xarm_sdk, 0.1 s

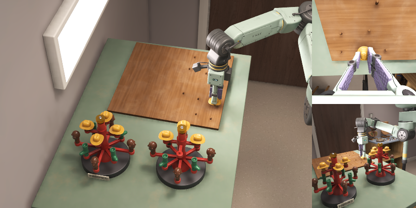R 588 -60 50, 0 0 -100, 11 -99 0, 19. Base. Camera 300 1208 1320, 26 -65 -71, -93 -36 -2
arm.set_servo_cartesian([588.1, -60.2, 49.9, 179.9, -0.2, 6.2])
arm.set_gripper_position(132)
base.move(0.0, 0.0, 0.0)

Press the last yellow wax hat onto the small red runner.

arm.set_servo_cartesian([588.1, -60.2, 50.9, 179.9, -0.2, 6.2])
arm.set_gripper_position(0)
base.move(-0.1, -0.1, 0.0)
